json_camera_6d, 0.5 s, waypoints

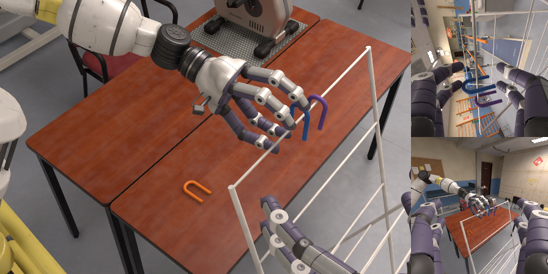R 213 105 753, -19 -67 72, 98 -18 9, 202, tips 29 -117 235, 29 116 235, -29 116 235, -29 -116 235. L 185 -25 1149, 80 58 -16, -17 47 86, 87, tips 29 58 234, 29 -55 234, -29 -63 234, -29 64 234. Camera 2126, -3 -67 -74
{"right": {"position": [0.213, 0.105, 0.753], "rotation": [-0.066, -0.722, -0.688, 0.980, -0.175, 0.090], "gripper": 0.202, "thumb": [0.029, -0.117, 0.235], "index": [0.029, 0.116, 0.235], "middle": [-0.029, 0.116, 0.235], "ring": [-0.029, -0.116, 0.235]}, "left": {"position": [0.185, -0.025, 1.149], "rotation": [-0.573, 0.666, -0.478, -0.171, 0.473, 0.864], "gripper": 0.087, "thumb": [0.029, 0.058, 0.234], "index": [0.029, -0.055, 0.234], "middle": [-0.029, -0.063, 0.234], "ring": [-0.029, 0.064, 0.234]}}

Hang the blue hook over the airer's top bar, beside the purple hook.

{"right": {"position": [0.213, 0.105, 0.754], "rotation": [-0.066, -0.723, -0.688, 0.981, -0.175, 0.090], "gripper": 0.202, "thumb": [0.029, -0.117, 0.235], "index": [0.029, 0.116, 0.235], "middle": [-0.029, 0.116, 0.235], "ring": [-0.029, -0.116, 0.235]}, "left": {"position": [0.188, -0.005, 1.168], "rotation": [-0.491, 0.703, -0.514, -0.197, 0.485, 0.852], "gripper": 0.087, "thumb": [0.029, 0.058, 0.234], "index": [0.029, -0.054, 0.234], "middle": [-0.029, -0.055, 0.234], "ring": [-0.029, 0.056, 0.234]}}
